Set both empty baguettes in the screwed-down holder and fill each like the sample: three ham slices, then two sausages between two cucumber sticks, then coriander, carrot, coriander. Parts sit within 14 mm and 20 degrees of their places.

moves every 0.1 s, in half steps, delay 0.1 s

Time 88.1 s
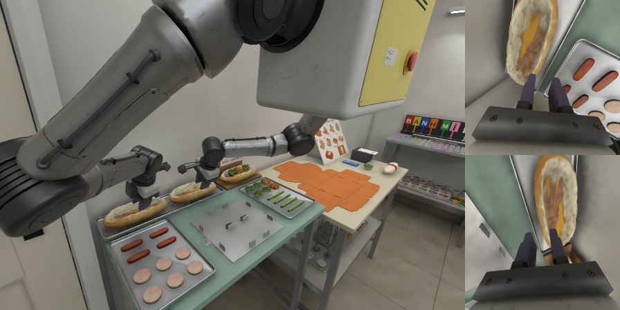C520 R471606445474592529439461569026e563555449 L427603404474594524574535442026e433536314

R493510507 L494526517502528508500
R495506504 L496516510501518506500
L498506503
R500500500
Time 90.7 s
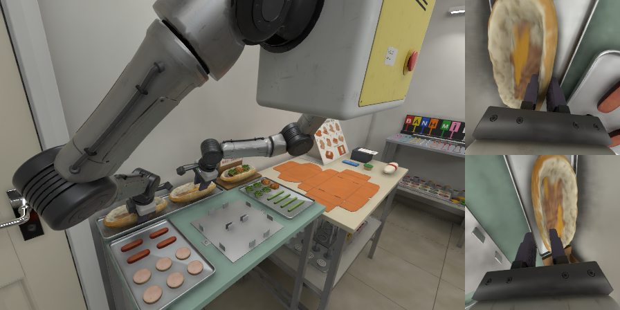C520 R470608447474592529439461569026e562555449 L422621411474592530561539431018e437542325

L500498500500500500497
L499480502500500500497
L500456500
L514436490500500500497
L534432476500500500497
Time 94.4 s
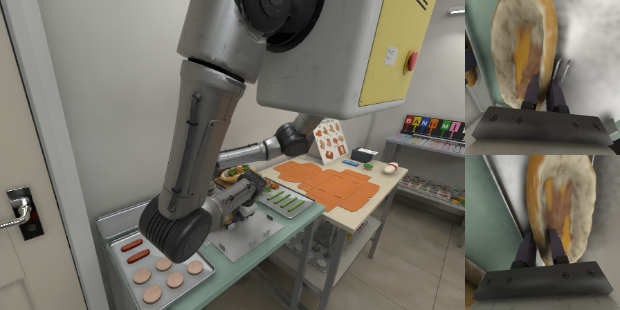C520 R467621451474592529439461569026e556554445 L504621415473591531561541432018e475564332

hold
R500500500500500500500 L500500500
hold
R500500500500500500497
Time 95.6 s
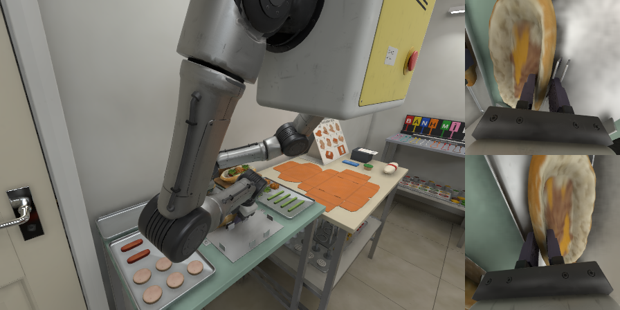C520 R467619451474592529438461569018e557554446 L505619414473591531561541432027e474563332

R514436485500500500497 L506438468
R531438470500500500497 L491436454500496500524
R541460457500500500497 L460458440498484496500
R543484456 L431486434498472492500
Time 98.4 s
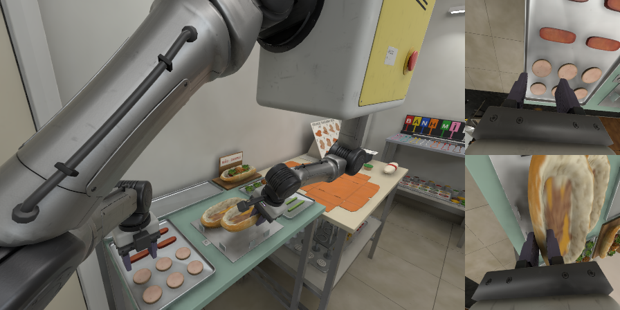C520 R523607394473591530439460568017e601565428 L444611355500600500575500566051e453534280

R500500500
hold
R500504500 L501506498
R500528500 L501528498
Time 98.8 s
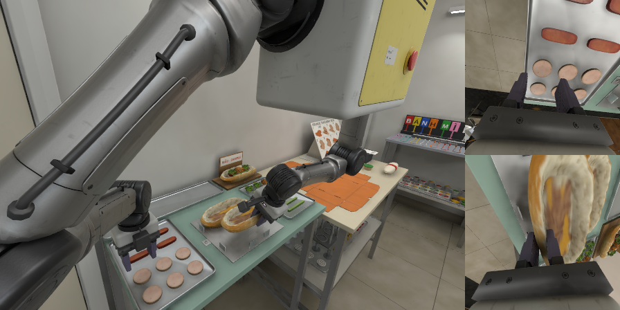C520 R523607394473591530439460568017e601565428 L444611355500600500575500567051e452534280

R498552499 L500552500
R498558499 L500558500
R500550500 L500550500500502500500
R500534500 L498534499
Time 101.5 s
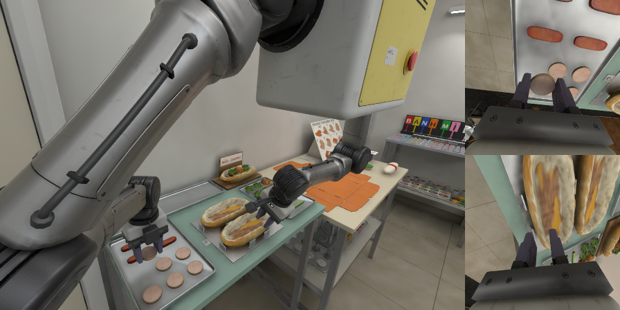C520 R529608397474592529439461569026e606563430 L449609361500600500575500566040e454537283

R535500606491502492496 L567496581506500494500
R532500600491502492500 L568500580504500493500
R529502593489502491500 L568502577503498495500
R529500591489502491500 L568502580505500496500
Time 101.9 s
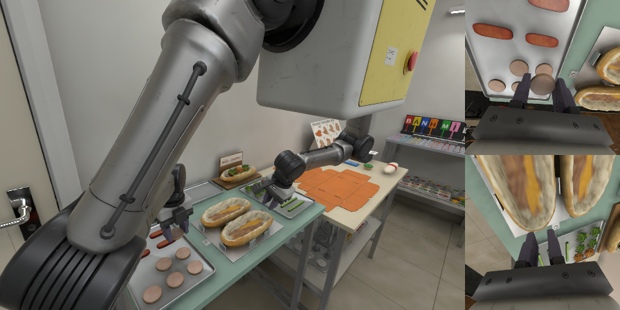C520 R537608421481596522437471572019e618554449 L466608380505600504575494566040e462551298

R528500588491500492500e527454563 L567502579505500496500
R528500581491500492500e523454559 L566500576503500495500
R525500577491502492500 L568500577504500493500
R526502572491502492500 L567500579506500494500
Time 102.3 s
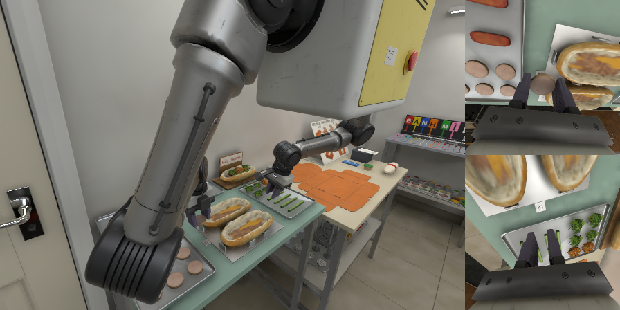C520 R543607439487598515436480574019e623544462 L480608397509599507574489566040e470560312

R524504569491502492500 L567502579505500496500
R522506563489502491500 L567502579505500496500
R520508559489500491500 L568500577505500496500
R519510554491500492500 L564500575505500496500
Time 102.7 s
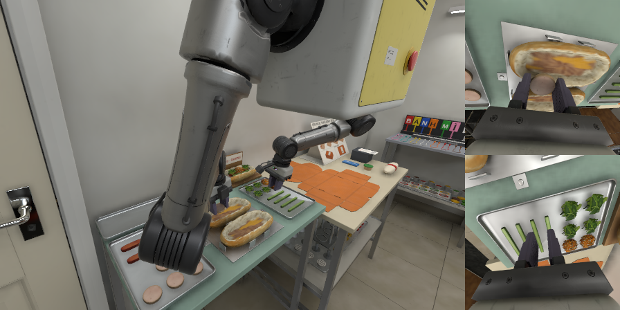C520 R547608451492599509436488576019e625538467 L492609412511599510574485566040e477564324

R516510547491502492500 L564500572504500493500
R513510536491502492500 L554500564504500493500
R509506527493502493500 L542500550505500496500
R507504516494500494500 L528500531
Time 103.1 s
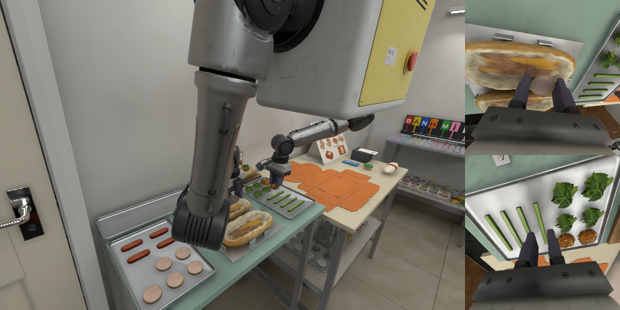C520 R551611461499600502437498577019e626534472 L506609428515598513573480565040e488566341

L513500513
hold
hold
hold
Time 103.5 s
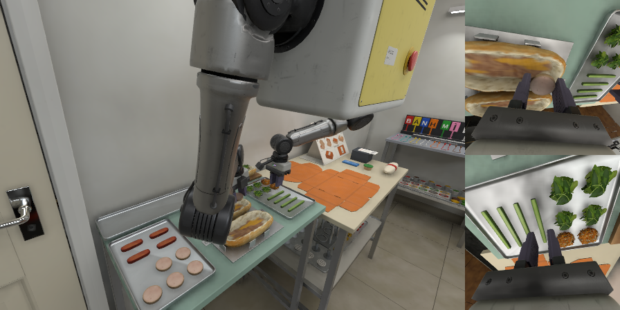C520 R551611462500600500436500577019e626533472 L508609430515598514573479565040e489566342

L498520499
L498540499
L500544500e497500501
L500536500
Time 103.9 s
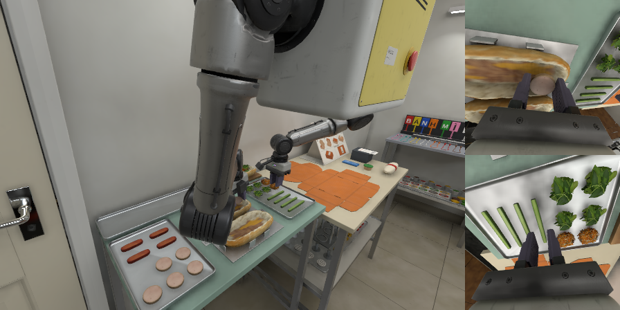C520 R551611462500600500436500577019e626533472 L507614429516598514573479565040e489566342

L498524499
L501514498500500500507
hold
hold
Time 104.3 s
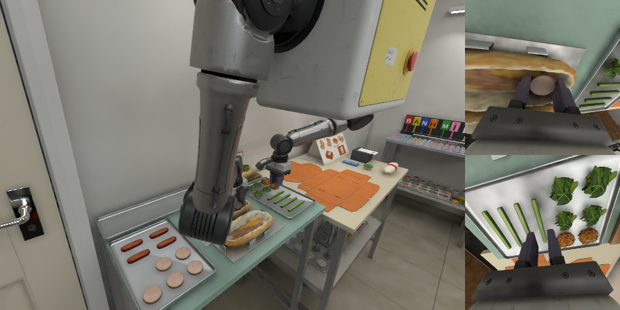C520 R551611462500600500436500577019e626533472 L507619429516598514573479565040e489566342

hold
hold
hold
L499496502
L500476500
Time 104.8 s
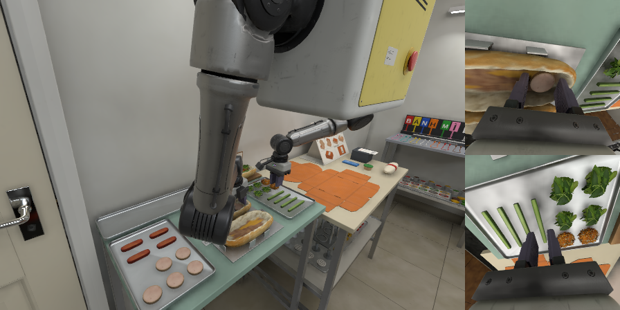C520 R551611462500600500436500577019e626533472 L507619429516598514573479565047e489566343

L496454495500500500503
L476448471497500501500
L454456446495500504500
L437476423494500506500
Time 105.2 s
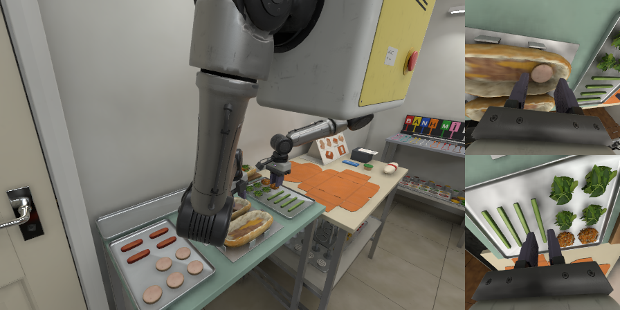C520 R551611462500600500436500577019e626533472 L506611427515598513573480565047e487566340

L430492415494500506500
L428500411494500506500
L428502411495500504500e448478416
L430502412497500505500
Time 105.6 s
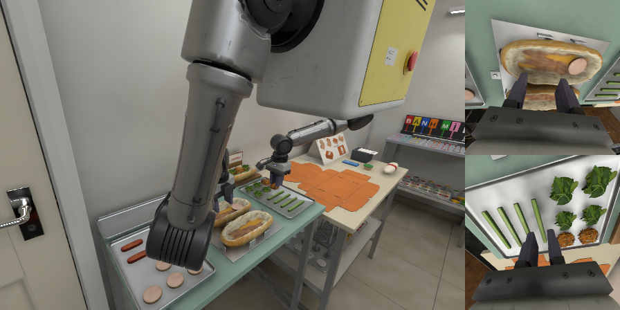C520 R551611462500600500436500577019e626533472 L490608408511599509574486566050e475563320

L429500414496500507500
L432502416494500506500
L433502419494500506500
L433502419494500506500
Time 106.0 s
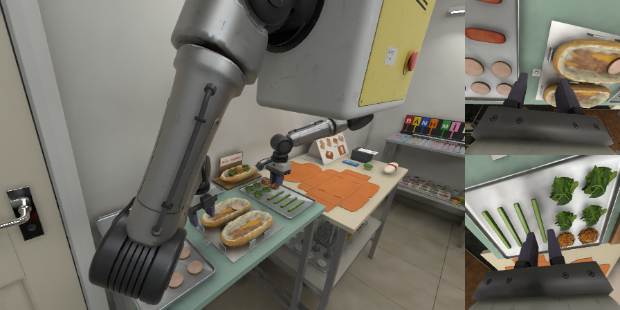C520 R551611462500600500436500577019e626533472 L475608389507600506575491566050e466556303

L433504419494500506500
L437510423495500504500
L443514429495500504500
L454514441496500507500
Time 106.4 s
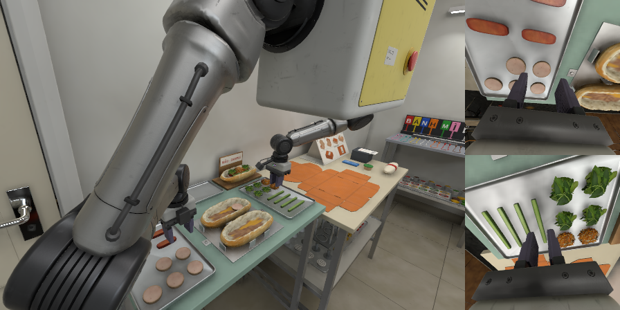C520 R551611462500600500436500577019e626533472 L463609374504600503575495566050e461548293

L465512457497500505500
L481506477
hold
L500500500499500502500
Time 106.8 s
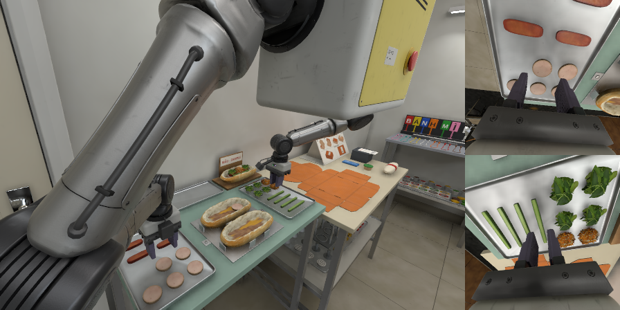C520 R551611462500600500436500577019e626533472 L455611364501600501575499566050e458542286

hold
hold
L500528500
L502554501
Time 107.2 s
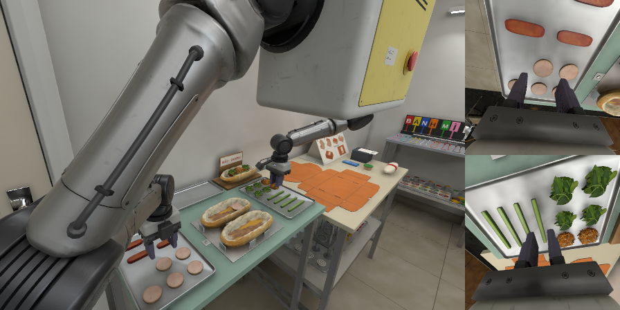C520 R551611462500600500436500577019e626533472 L455611365500600500575500566050e458543286

L503560499
L502550501
L498534499
L500520500
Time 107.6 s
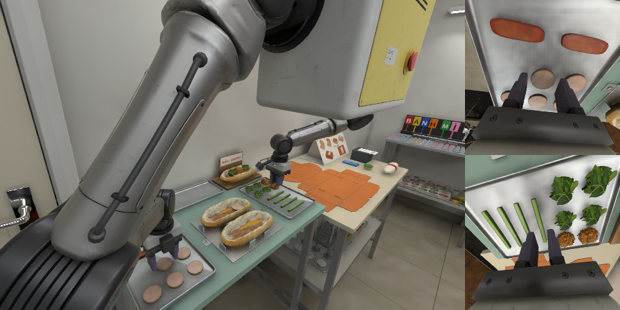C520 R551611462500600500436500577019e626533472 L455622365500600500575500566050e461546289

hold
L500502500
hold
L500500500500500500497
hold
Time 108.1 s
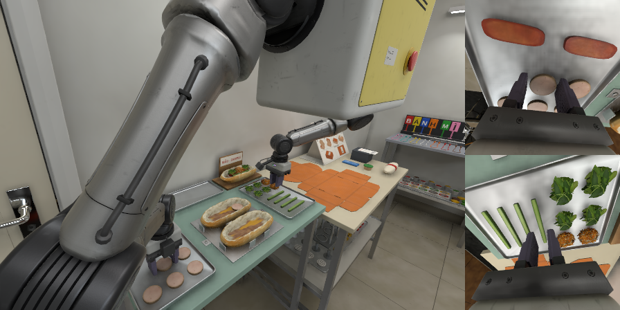C520 R551611462500600500436500577019e626533472 L455625365500600500575500566050e462547290

hold
L500500500500500500497
hold
L500500500500500500497
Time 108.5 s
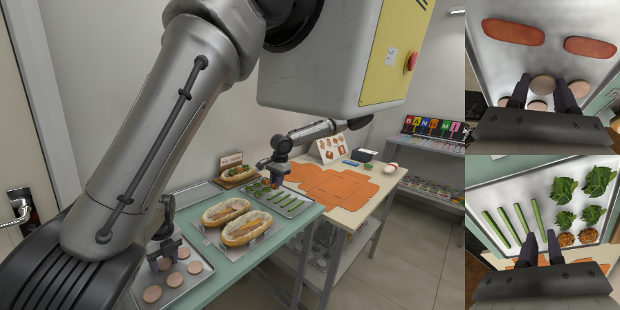C520 R551611462500600500436500577019e626533472 L455625365500600500575500566044e462547290

hold
L500500500500500500497
hold
L500500500500500500497
L500500500500500500497
L500500500500500500497
L500486500500500500497
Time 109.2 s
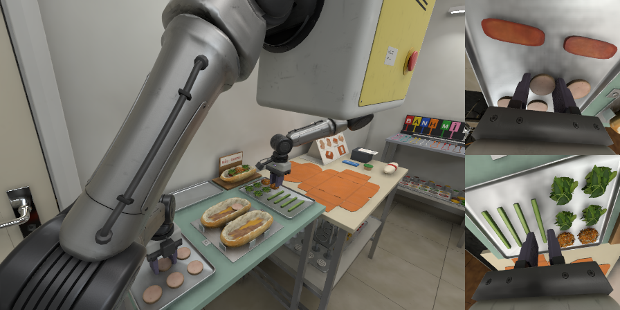C520 R551611462500600500436500577019e626533472 L455625365500600500575500566041e462547290

L500462500500500500497
L505440508500500500497
L518426525500500500497
L532436548497500501500
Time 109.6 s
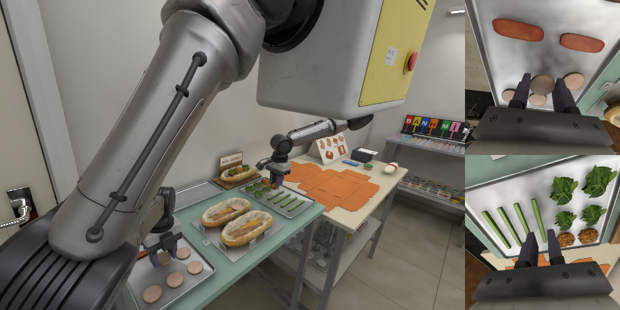C520 R551611462500600500436500577019e626533472 L456616366500600500575500566040e460545288

L544460565495500504497
L553484575494500506500
L556496577494500506500e527548582
L553502578493500507500
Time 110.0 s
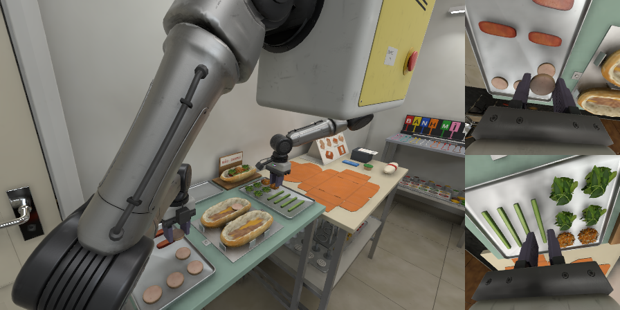C520 R551611462500600500436500577019e626533472 L464608378497600497575504566040e463552298

L552502576493500507500
L554502576493500507500
L554500576495500509500
L553500575496500507500
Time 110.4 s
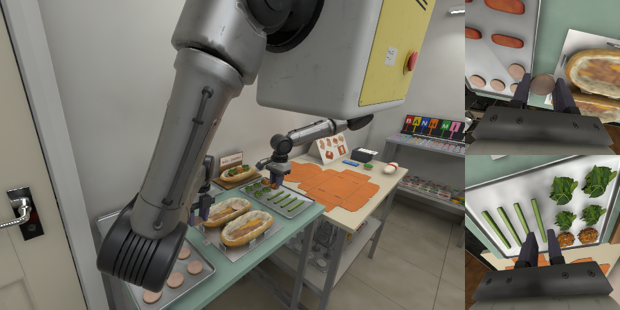C520 R551611462500600500436500577019e626533472 L475609394492599492574511566040e470560316

L549502570494500506500
L543502560494500506500
L533500549494500506500
L522500533497500505500
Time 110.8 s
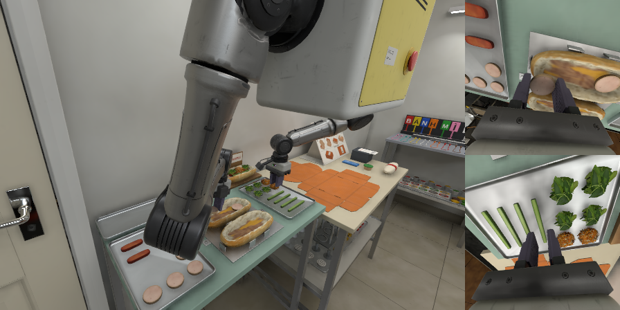C520 R551611462500600500436500577019e626533472 L487609410486598488574518565040e479565337

L510500514
hold
hold
hold
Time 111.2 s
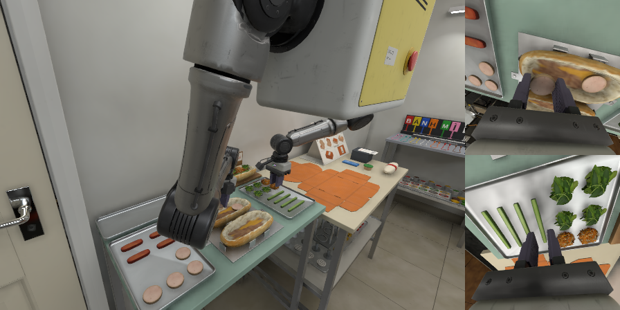C520 R551611462500600500436500577019e626533472 L489609413485598486573520565040e480565339

L500520500
L500540500
L500544500
L500536500
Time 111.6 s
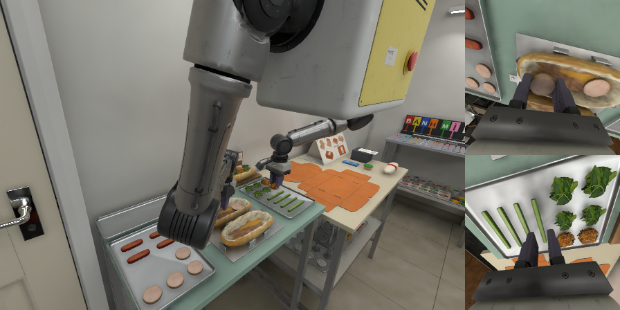C520 R551611462500600500436500577019e626533472 L489613413485598486573520565040e481565339

L500524500
L500512500500500500507e495498504
L500506500
hold
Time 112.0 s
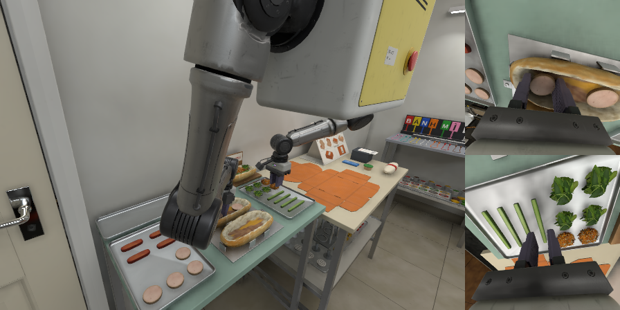C520 R551611462500600500436500577019e626533472 L489619413485598486573520565040e481565339

hold
L500494500
L500474500
L496452495500500500503
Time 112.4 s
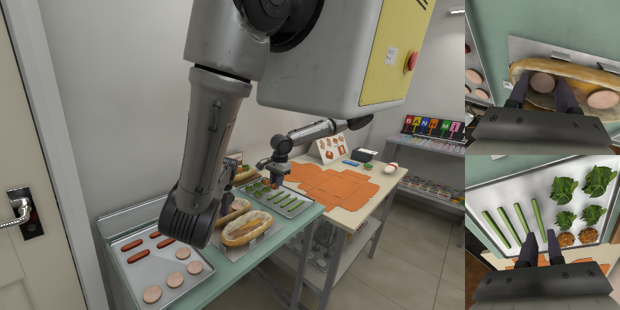C520 R551611462500600500436500577019e626533472 L489618413485598486573520565047e480565339

L481448470502500497500
L466456441504500493500
L452476418505500491500
L445492410508500491500
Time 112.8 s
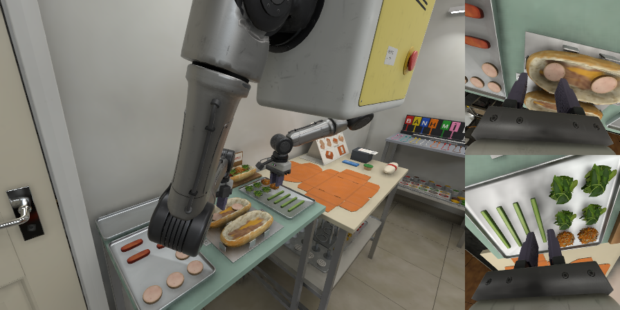C520 R551611462500600500436500577019e626533472 L485609407487598488574517565050e477564332

L445502410508500491500
L449506412508500491500e457464398
L452510421508500491500
L457514429507500493500
